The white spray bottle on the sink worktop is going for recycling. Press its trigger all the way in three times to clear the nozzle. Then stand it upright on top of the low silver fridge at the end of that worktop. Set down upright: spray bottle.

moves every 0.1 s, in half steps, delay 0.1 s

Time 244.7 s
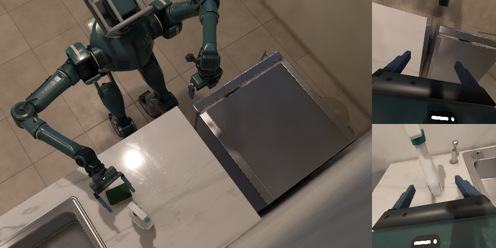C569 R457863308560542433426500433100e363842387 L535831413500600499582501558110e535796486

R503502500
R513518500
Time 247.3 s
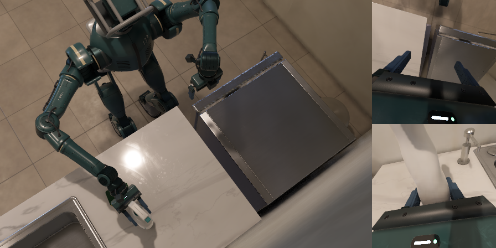C569 R477876293560543432425500434058e386843377 L535831413500600499582501558110e535796486

R549442558498490499500 L511500506490486503500
R562452570500488497500 L521502509485470506500e535504537
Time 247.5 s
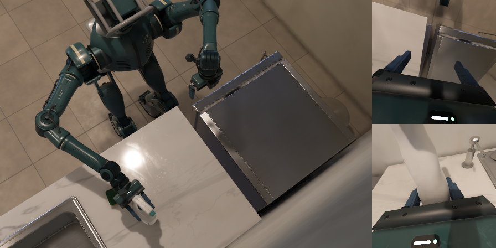C569 R481870298561543434427500432058e386839378 L535831413500600498581502559105e536796486

R573468578500486500500 L529502512478458509500e547508551
R577482581500486500500 L535500514475450513500e554516561
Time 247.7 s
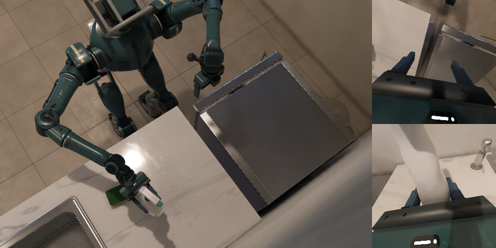C569 R488866306565542437430500429058e387837378 L538831414498600491572508569090e539796490

R575494582500486500500 L538498513472446517500e558524566
R574498581498486499500 L538500513473446519500e553528566
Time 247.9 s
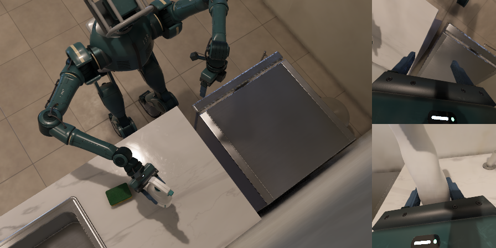C569 R497865314568543440434500425058e390835378 L542831415495598480557519580090e544798497

R574500584498486499500 L538500513472446524500e545526567
R574500581500486500500 L536498512474450528500e546534562
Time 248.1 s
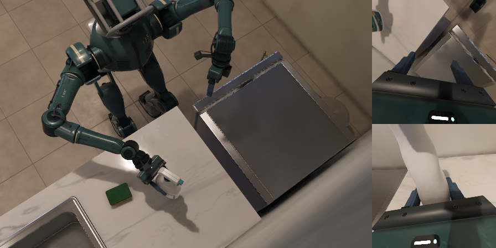C569 R507866325571543444438500421058e396835377 L547831417492594466532535588090e553802507

R574498581500486500500 L536498512475450529500e542538560
R574500581498486499500 L539500512476450532500e532534560
